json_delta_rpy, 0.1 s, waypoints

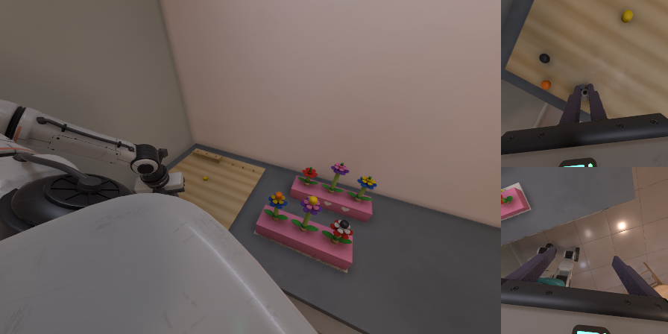R 366 -246 339, 0 0 -100, 0 -100 0, 128. L 163 558 29, 9 18 -98, 89 -46 0, 16. Base. Head 51 40. Camera 124 66 552, 48 60 -64, 78 -63 0

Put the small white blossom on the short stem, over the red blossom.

{"right": {"position": {"x": -0.9, "y": -0.2, "z": 0.1}}, "left": {"position": {"x": 0.4, "y": 0.5, "z": 0.4}, "rotation": {"roll": 0.4, "pitch": -0.3, "yaw": 0.0}, "grip": 0.08}, "head": {"pan": -0.5, "tilt": 0.1}}
